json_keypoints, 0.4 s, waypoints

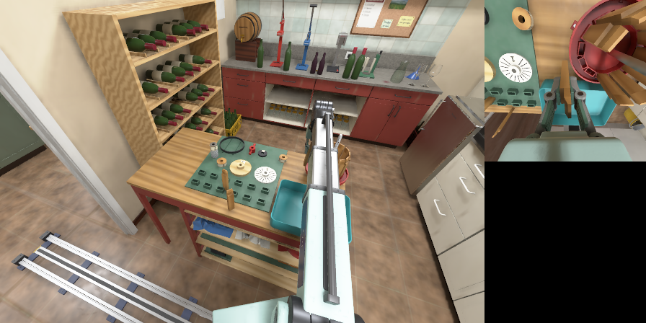R 719 -285 200, 0 0 -100, -40 -92 0, 13. Base. Camera 37 157 828, 72 -11 -69, -15 -99 0
{"arm": {"points": [719.1, -286.1, 320.2, 725.4, -270.5, 200.3, 712.3, -300.4, 200.2]}, "base": [0.0, 0.0, 0.000]}

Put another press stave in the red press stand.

{"arm": {"points": [731.4, -339.2, 308.0, 736.5, -331.3, 188.0, 726.7, -348.7, 188.1]}, "base": [0.1, 0.1, 0.000]}
